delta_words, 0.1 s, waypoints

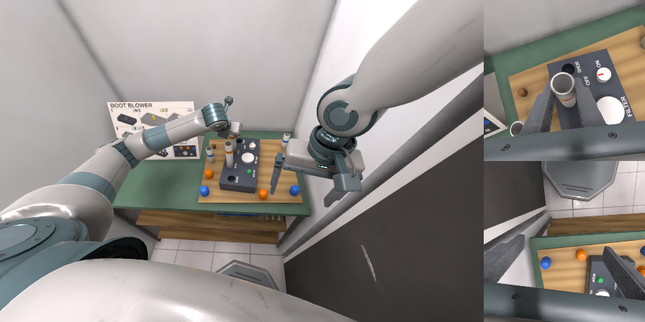R 150 380 195, 0 100 0, -97 0 26, 128. L -45 515 580, 15 80 58, 97 0 -25, 32. Camera 707, 0 78 63, 100 0 0

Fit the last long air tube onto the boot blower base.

R up 1 tipaway 0 L down 1 away 1 tipaway 0 open 14
